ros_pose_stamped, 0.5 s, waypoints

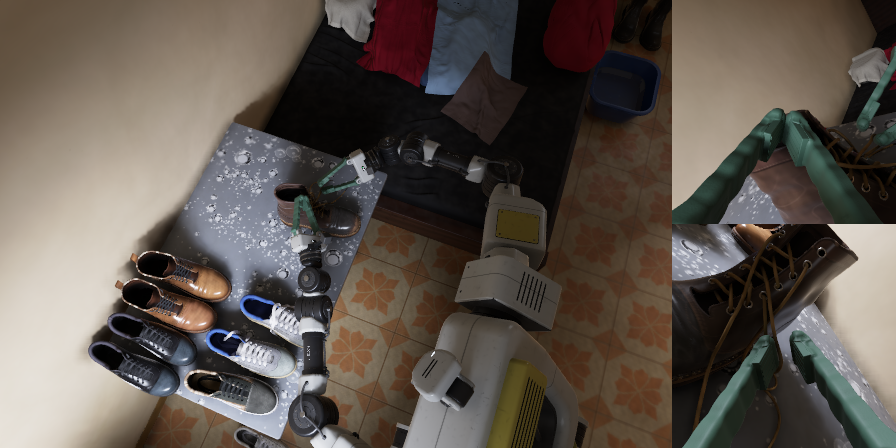R 710 -500 92, 67 72 -19, 56 -33 76, 13. L 729 -390 192, 53 -85 5, -59 -40 -70, 0. Camera 352 135 1540, 17 -34 -93, -93 -38 -4
right_pose: {position: {x: 0.7101, y: -0.4996, z: 0.0921}, orientation: {x: 0.510, y: 0.580, z: 0.635, w: 0.021}}
right_gripper: {position: 0.0126}
left_pose: {position: {x: 0.7291, y: -0.3895, z: 0.1920}, orientation: {x: 0.429, y: -0.541, z: 0.719, w: 0.084}}
left_gripper: {position: 0.0000}

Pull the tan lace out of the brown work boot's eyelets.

right_pose: {position: {x: 0.6904, y: -0.5040, z: 0.1204}, orientation: {x: 0.483, y: 0.619, z: 0.620, w: 0.024}}
right_gripper: {position: 0.0157}
left_pose: {position: {x: 0.7317, y: -0.3871, z: 0.1843}, orientation: {x: 0.433, y: -0.543, z: 0.715, w: 0.082}}
left_gripper: {position: 0.0004}
